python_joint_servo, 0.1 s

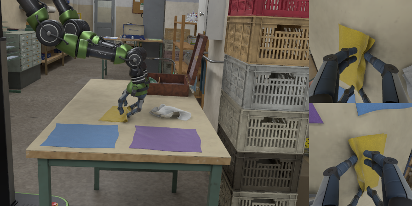R joints -15 28 53 -3 -65 -166, 577 -83 883, -41 0 -91, -91 -3 41, 15, tips 0 -16 146, 12 15 147, -12 15 147. L joints -18 28 52 -7 -66 -158, 570 61 883, -41 0 -91, 91 5 -41, 16, tips 0 18 146, 12 -16 147, -12 -16 147. Torso joints 785. Base. Camera 808 -1473 1286, -7 97 -25, 99 9 5
right.servo_j([-0.254, 0.482, 0.921, -0.052, -1.129, -2.898])
right.gripper.move(0.015)
right.move_thumb(0.000, -0.016, 0.146)
right.move_index(0.012, 0.015, 0.147)
right.move_middle(-0.012, 0.015, 0.147)
left.servo_j([-0.309, 0.488, 0.910, -0.127, -1.149, -2.752])
left.gripper.move(0.016)
left.move_thumb(0.000, 0.018, 0.146)
left.move_index(0.012, -0.016, 0.147)
left.move_middle(-0.012, -0.016, 0.147)
torso.move(0.785)
base.move(0.000, 0.000, 0.000)

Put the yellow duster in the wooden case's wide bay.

right.servo_j([-0.260, 0.451, 1.012, -0.083, -1.153, -2.865])
right.gripper.move(0.022)
right.move_thumb(0.000, -0.022, 0.146)
right.move_index(0.012, 0.021, 0.147)
right.move_middle(-0.012, 0.019, 0.146)
left.servo_j([-0.314, 0.457, 1.004, -0.158, -1.179, -2.709])
left.gripper.move(0.024)
left.move_thumb(0.000, 0.023, 0.146)
left.move_index(0.012, -0.021, 0.147)
left.move_middle(-0.012, -0.021, 0.147)
